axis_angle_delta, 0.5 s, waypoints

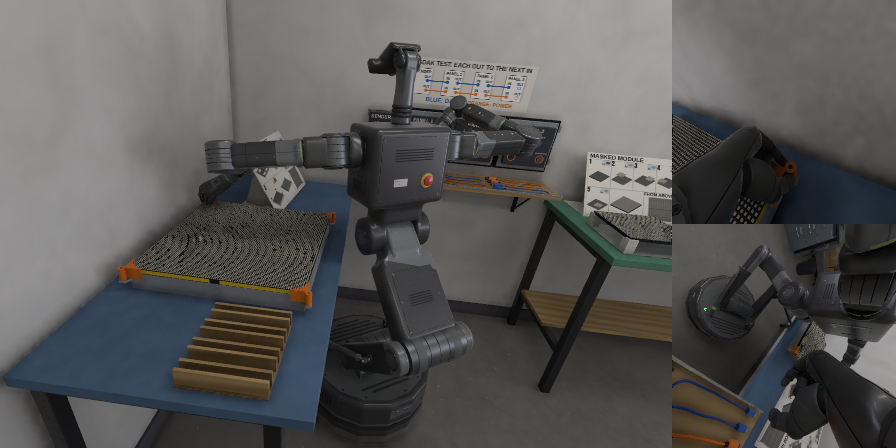R 288 -333 292, 58 35 -73, -71 65 -26, 21, tips 15 22 124, 15 72 125, 6 43 74, -10 40 66, -21 39 60. L 484 549 67, 47 14 -87, 24 -97 -2, 1, tips 16 -36 124, 16 -60 125, 7 -45 63, -10 -43 56, -22 -42 51. Base. Camera -919 685 651, 80 -41 -44, -43 -90 7

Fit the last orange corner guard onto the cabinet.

right position: 0.0 0.0 0.0; gripper: 2.1; thumb: 0.0 0.0 0.0; index: 0.0 0.0 0.0; middle: 0.0 0.0 0.0; ring: 0.0 0.0 -0.1; little: 0.0 0.0 0.0
left position: 0.0 0.0 0.1; gripper: 2.0; thumb: -0.1 1.5 0.0; index: -0.1 -1.3 0.1; middle: 0.0 0.0 0.2; ring: 0.0 0.1 0.2; little: 0.0 0.0 0.3
base: 0.0 0.0 0.0
